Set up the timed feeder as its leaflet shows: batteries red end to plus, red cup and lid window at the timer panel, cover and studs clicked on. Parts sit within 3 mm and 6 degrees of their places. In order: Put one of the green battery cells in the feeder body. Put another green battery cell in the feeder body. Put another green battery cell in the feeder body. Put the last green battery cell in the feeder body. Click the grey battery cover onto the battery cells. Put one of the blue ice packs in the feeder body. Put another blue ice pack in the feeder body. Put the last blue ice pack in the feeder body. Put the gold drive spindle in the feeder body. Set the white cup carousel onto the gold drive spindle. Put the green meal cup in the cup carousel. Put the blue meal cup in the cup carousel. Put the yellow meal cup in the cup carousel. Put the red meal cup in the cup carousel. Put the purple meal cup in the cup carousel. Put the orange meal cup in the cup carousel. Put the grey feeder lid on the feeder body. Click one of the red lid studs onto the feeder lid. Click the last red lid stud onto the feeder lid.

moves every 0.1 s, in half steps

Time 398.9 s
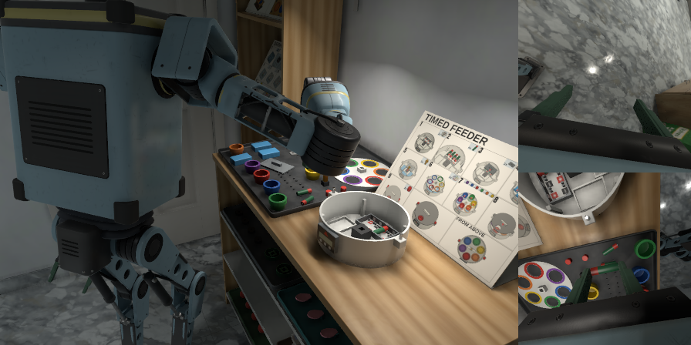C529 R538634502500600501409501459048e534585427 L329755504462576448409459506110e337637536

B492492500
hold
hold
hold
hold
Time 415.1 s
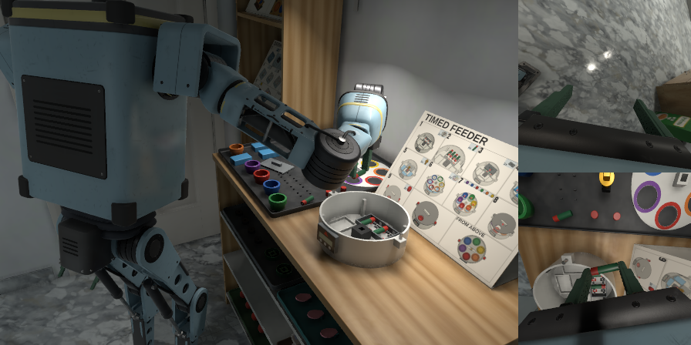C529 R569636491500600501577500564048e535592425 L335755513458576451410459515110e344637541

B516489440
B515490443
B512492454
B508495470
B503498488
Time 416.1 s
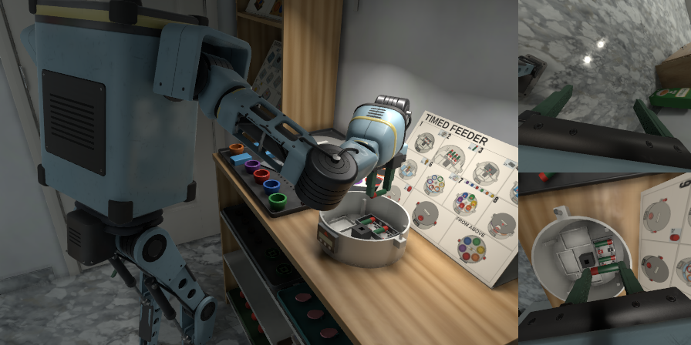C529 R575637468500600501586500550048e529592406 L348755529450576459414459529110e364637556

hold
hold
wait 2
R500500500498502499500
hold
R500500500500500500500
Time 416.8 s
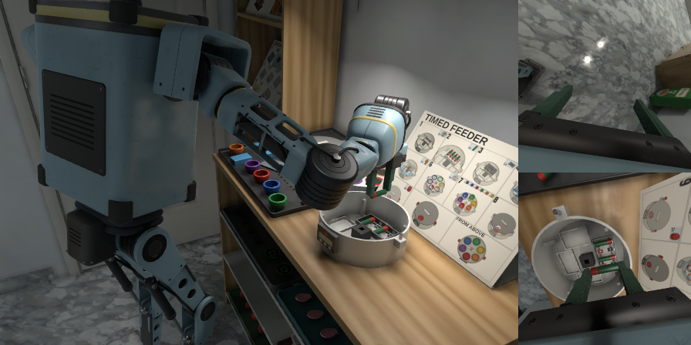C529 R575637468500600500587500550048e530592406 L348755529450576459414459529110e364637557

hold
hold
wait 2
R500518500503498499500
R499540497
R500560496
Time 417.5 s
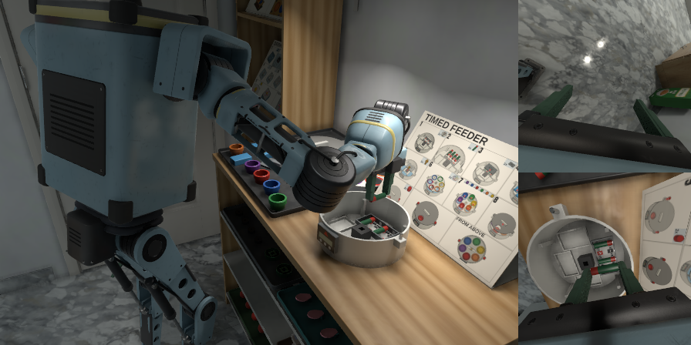C529 R575641468500600501586499551048e528594406 L348755529450576459414459529110e364637557

R501570498
R500566500
R501552498
R501536498
R498524499
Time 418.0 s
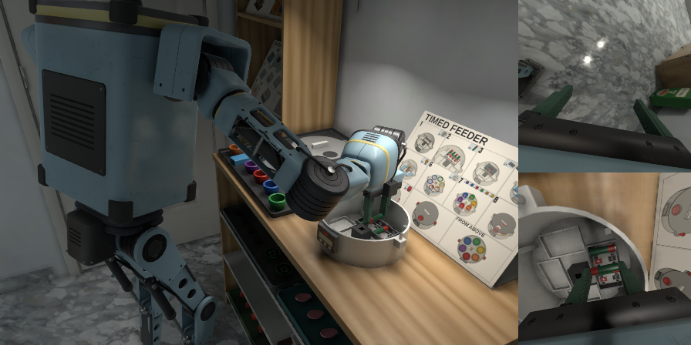C529 R575656468500600501586499551048e526599407 L348755529450576459414459529110e364637557

R498512499
R500506500
hold
hold
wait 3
R501500503
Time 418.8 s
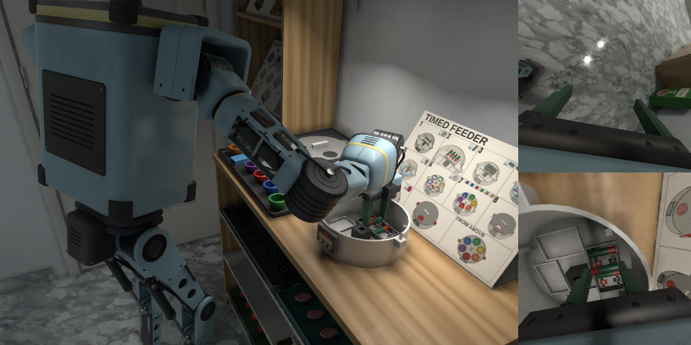C529 R575658468500600502586499551048e525600407 L348755529450576459414459529110e364637557

R502504505
R501508503
R500510500
R500510500
R500510500
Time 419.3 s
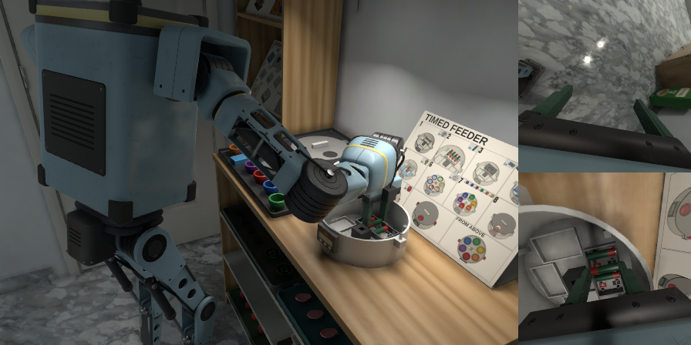C529 R575660468500600502586499551048e526600408 L348755529450576459414459529110e364637557

hold
hold
hold
R500500500501500498510
R500500500501500498504
hold
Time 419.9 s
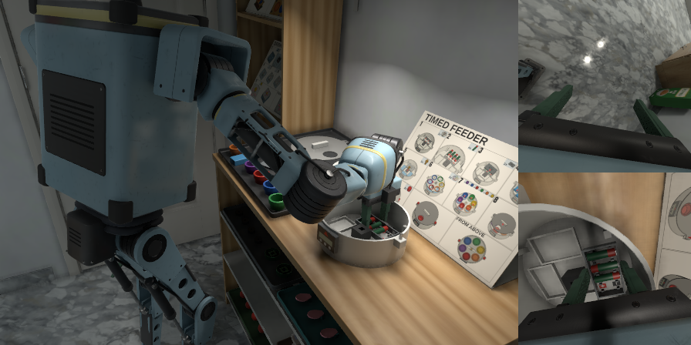C529 R575661468501600502586498551052e525601408 L348755529450576459414459529110e364637557

hold
R500490500
R499472502
R499446502
R499422502499498502500
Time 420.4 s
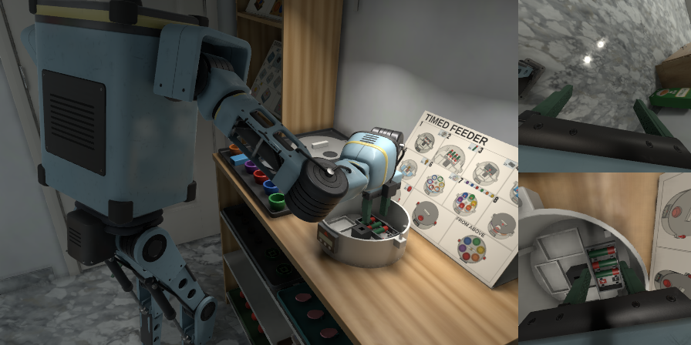C529 R575654468501600502586498551052e526599407 L348755529450576459414459529110e364637557

R496418505499490502500
R489430511502476501500e516466493
R486450514502466501500e515470495
R484468513499464502500
R483480515499464502500
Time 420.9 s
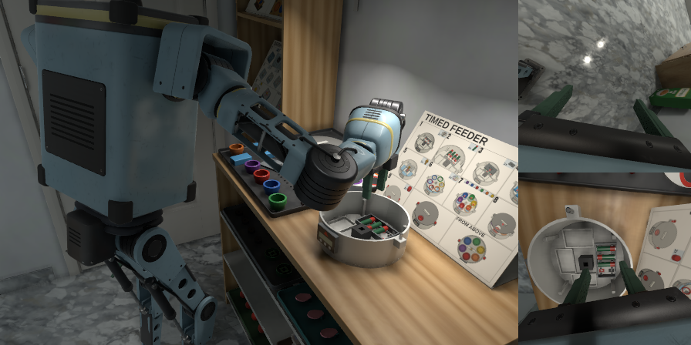C529 R572638470500600502573498569052e529591406 L347755529450576459414459529110e364637557

R486484514500462500500
R484490513499462502503
R484490513499464502500
R484492513500464500500
R484496513500464500500
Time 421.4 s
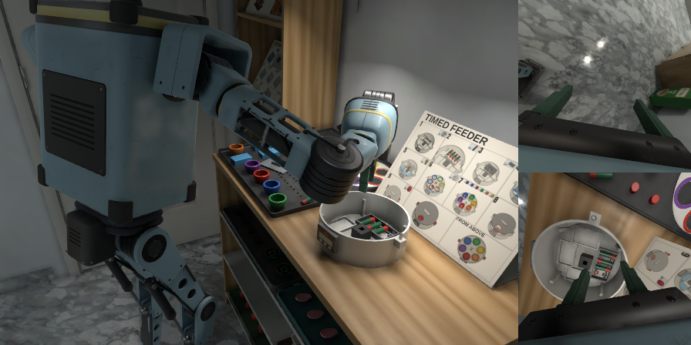C529 R568635474500600501544499590055e531588406 L348755529450576459414459529110e364637557

R484496513500464500500
R484496513501462503500
R484498513501462503500
R484500513500464500500
R484500513500464500500
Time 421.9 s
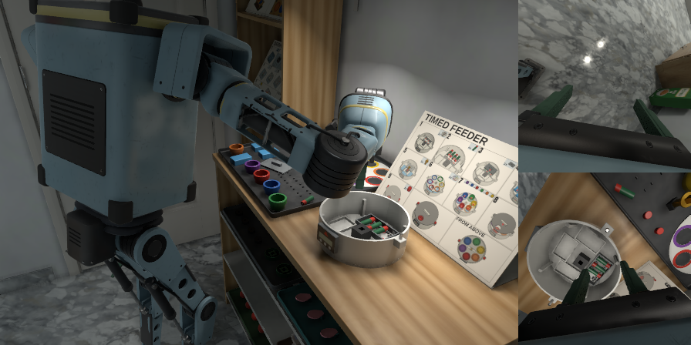C529 R563634478499600501510499599055e533585406 L348755529450576459414459529110e364637557

R486500514500464500500
R484500513500464500500
R484500513500464500500
R484502513499464502500
R484502513499462502500
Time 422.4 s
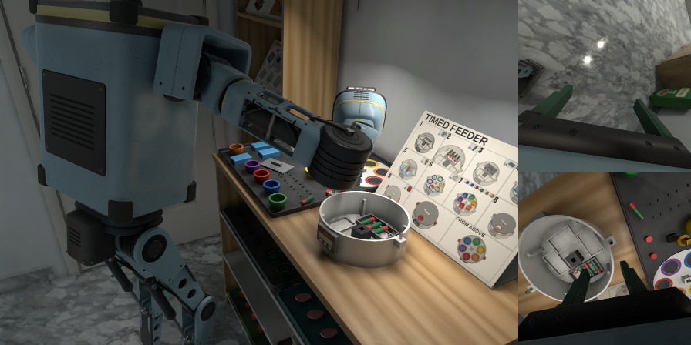C529 R559634481499600501476499597055e536581408 L348755529450576459414459529110e364637557

R484502513500464500503
R484502513500464500500
R486502514502464501500
R485502511502464501500
R485502511500462500500
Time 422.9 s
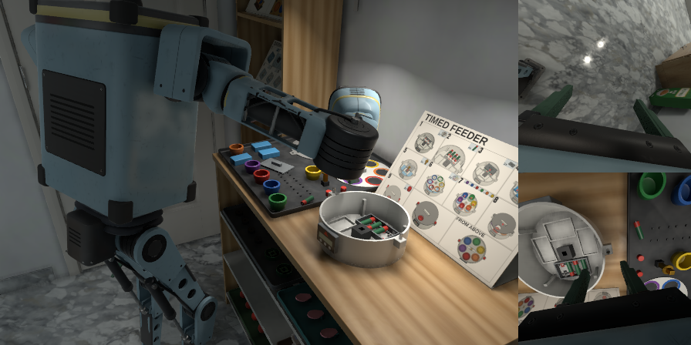C529 R555635485499600501444499583056e538578409 L348755529450576459414459529110e364637557

R484500513500462500500
R484500513499464502500
R484502513499464502500
R486502514500464500500
R484502513500464500500
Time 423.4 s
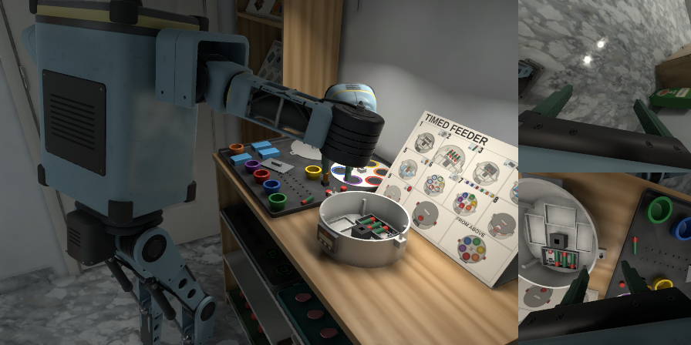C529 R550635488499600500418500558058e541574412 L348755529450576459414459529110e364637557

R484502513500464500503
R484504513500464500500
R484504513501464503500
R484502513499464502500
R484502513500464500500
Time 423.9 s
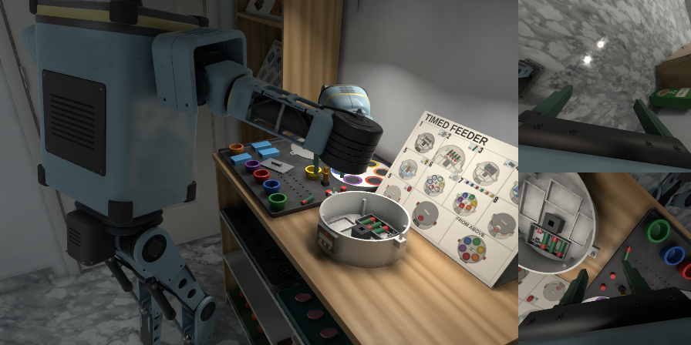C529 R546636492499600500404499526061e541579415 L348755529450576459414459529110e364637557

R482504512500464500500
R483504510500464500500
R484502513500462500500
R484502513499462502500
R484504513501464503500
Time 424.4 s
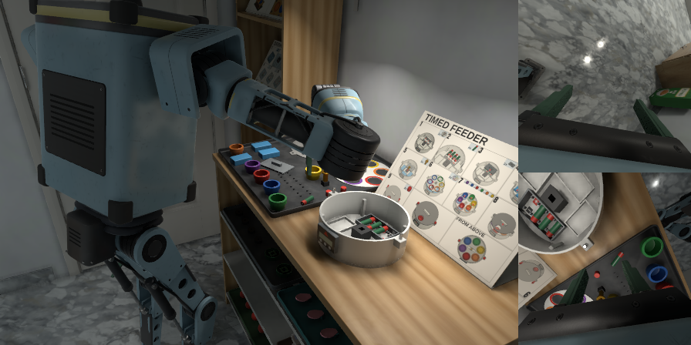C529 R541637495500600499400500491061e541584418 L348755529450576459414459529110e364637557

R484504513502464501500
R484504513500464500500
R484506513500464500500
R486504514500464500500
R484506513499464502503
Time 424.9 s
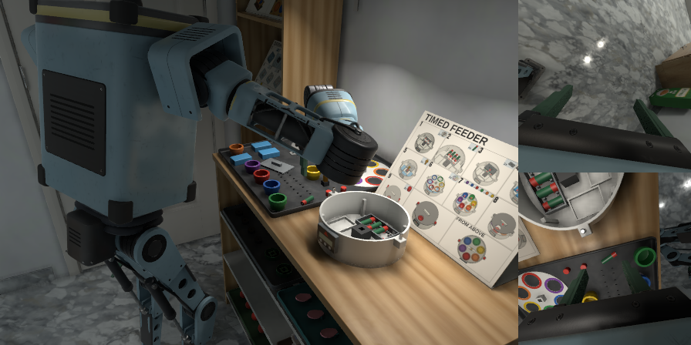C529 R537638499500600500410500457061e541588422 L348755529450576459414459529110e364637557

R484506513499464502500
R484508513500462500500
R482510512502462501500
R486526509502470501500
R493550506500484500500
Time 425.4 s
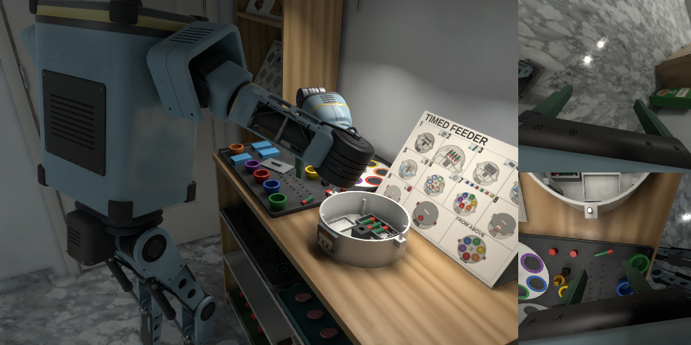C529 R533641502500600500429500430064e541592425 L348755529450576459414459529110e364637557

R497564501
R500560500500498500500
R501546498
R501530498
R498518499
